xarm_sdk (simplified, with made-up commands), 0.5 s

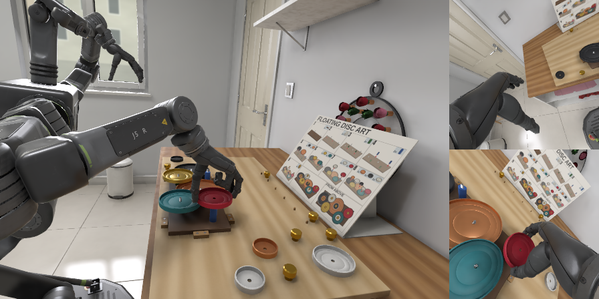R 401 -401 101, 0 0 -100, 100 -2 0, 83, tips 16 -1 124, 24 97 125, 6 97 125, -10 43 56, -22 42 51. L 279 248 348, 0 0 -100, -100 0 0, 96, tips 15 12 123, 21 -106 124, 4 -106 125, -13 -107 122, -28 -104 102. Base. Camera 158 -883 372, 46 84 -27, 89 -46 7
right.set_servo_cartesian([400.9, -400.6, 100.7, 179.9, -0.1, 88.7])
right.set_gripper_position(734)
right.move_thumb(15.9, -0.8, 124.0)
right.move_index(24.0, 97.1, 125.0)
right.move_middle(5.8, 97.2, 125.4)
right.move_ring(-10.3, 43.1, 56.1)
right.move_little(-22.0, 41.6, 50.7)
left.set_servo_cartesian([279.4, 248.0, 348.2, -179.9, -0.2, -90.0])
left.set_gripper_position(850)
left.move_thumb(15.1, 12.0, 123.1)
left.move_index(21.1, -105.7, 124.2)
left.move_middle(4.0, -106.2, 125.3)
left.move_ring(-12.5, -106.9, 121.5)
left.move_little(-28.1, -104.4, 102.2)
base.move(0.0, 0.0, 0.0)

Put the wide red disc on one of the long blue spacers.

right.set_servo_cartesian([400.6, -400.2, 89.1, 179.8, -0.1, 88.7])
right.set_gripper_position(600)
right.move_thumb(16.7, 17.1, 124.3)
right.move_index(23.0, 86.3, 126.2)
right.move_middle(6.0, 90.5, 125.9)
right.move_ring(-10.4, 43.3, 56.0)
right.move_little(-21.6, 41.6, 50.6)
left.set_servo_cartesian([279.4, 247.9, 348.2, -179.8, -0.2, -90.0])
